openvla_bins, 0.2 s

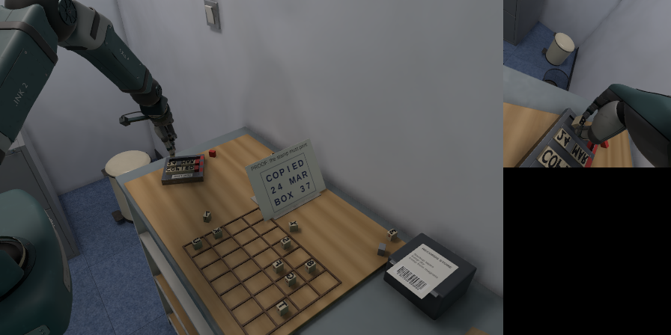R -245 -57 1111, 24 88 42, -8 -41 91, 8, tips 15 31 124, 15 63 125, 6 43 72. Base. Camera 655, -6 -81 -58

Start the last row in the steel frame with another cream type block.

127 133 130 126 133 134 12 128 128 128 128 128 128 128 128 128 128 128 128
